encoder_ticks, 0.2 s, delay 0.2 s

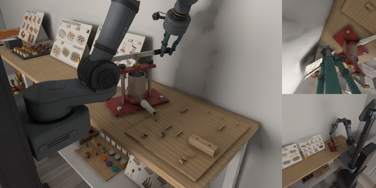R joints 28 -21 23 85 9 79 -22, 630 10 242, 20 46 -86, -28 -82 -50, 37. Torso joints 764. Base. Camera -152 -612 546, 62 62 -47, 71 -71 0
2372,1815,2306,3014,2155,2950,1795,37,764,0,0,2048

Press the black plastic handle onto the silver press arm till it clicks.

2373,1814,2301,3021,2157,2946,1795,50,764,0,0,2048
